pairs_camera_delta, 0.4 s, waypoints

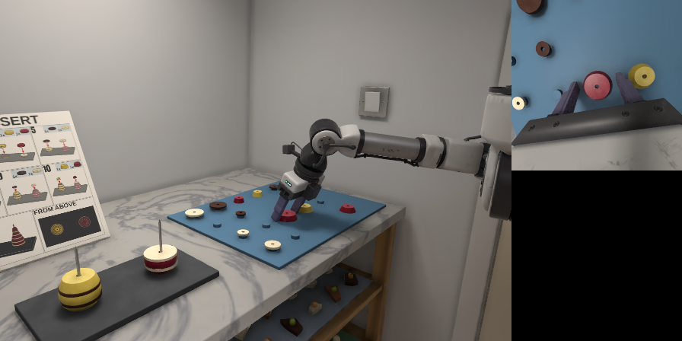R 76 103 907, -33 79 52, 68 -17 71, 67. Base. Camera 352, 2 -97 -25

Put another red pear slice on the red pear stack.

position x=+0 y=+2 z=+1 grip=-21
